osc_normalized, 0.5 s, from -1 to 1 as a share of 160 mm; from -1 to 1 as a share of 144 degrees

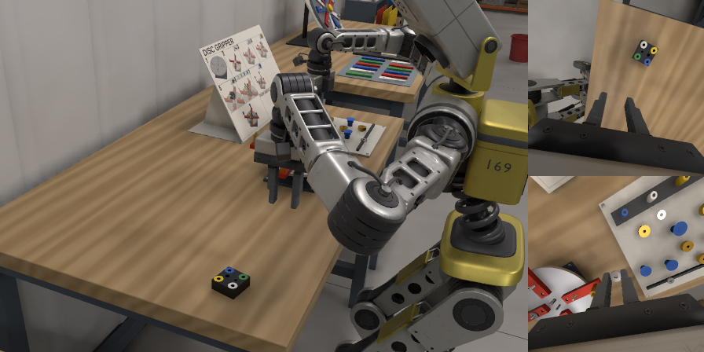R 419 -281 117, 0 -1 -100, -25 -97 1, 18. L 294 311 164, 0 0 -100, 100 1 0, 33. Base. Camera 12 1158 662, 32 -83 -45, -92 -38 5

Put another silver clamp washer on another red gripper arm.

[0.201, 0.825, 0.033, 0.001, -0.002, 0.000, 1.00, 0.000, 0.000, 0.000, 0.000, 0.000, 0.000, 0.41, 0.000, 0.000, 0.000]
